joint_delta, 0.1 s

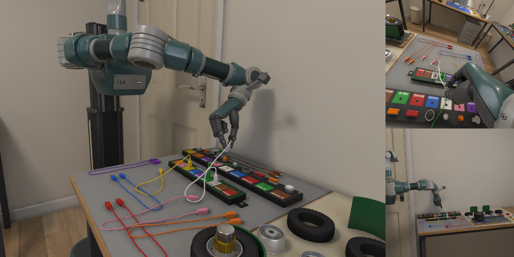R joints 92 -12 -108 59 -95 114 6, 554 83 104, 29 -12 -95, -37 -93 0, 0, tips 11 36 124, 17 56 126, 7 45 63, -10 43 56, -22 42 51. Torso joints 638. Base. Camera 980 -445 293, -72 66 -21, 67 74 3

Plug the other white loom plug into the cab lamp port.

R513495476556456471502501t502510497i501490497m500500500r500500500l501499500 B500500500
